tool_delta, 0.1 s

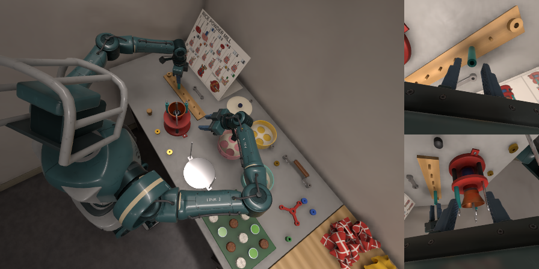R 87 833 458, -62 71 33, -46 0 -89, 52. L -40 919 774, 0 100 0, 16 0 99, 37. Base. Camera 1020, 8 90 43, 100 -9 0

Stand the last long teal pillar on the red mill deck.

L500500516 B500500500
